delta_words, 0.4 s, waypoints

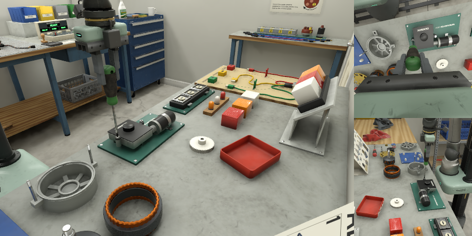R -168 191 554, 0 100 0, 62 0 78, 31. Base. Camera 415, 0 48 88, 100 0 0

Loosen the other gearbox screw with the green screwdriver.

R left 1 down 3 near 2 ccw 54 close 9 B500500500
